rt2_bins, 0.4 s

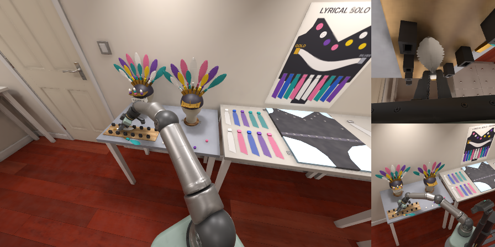R 785 223 37, 23 67 -70, -94 33 0, 12. Base. Head -27 40. Camera 8 111 612, 68 -35 -64, -45 -89 0

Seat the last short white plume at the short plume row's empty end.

0 122 102 179 117 110 131 255 128 128 128 128 128
